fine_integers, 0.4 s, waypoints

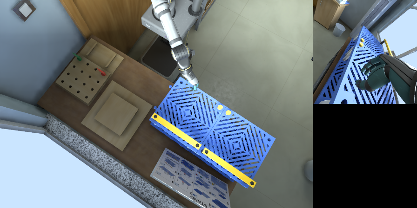R 418 403 271, 3 3 -100, 34 94 4, 23, tips 13 22 104, 18 57 105, 3 59 105. Base. Camera 788 444 1264, -18 -13 -98, -56 83 -1
41782,40321,27141,5327,30673,529,2335,1340,2208,10393,1750,5720,10462,336,5886,10476,0,0,0

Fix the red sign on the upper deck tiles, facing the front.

46920,24090,27153,10925,29205,334,2385,1272,2051,10426,1751,5711,10530,336,5801,10473,0,3,0
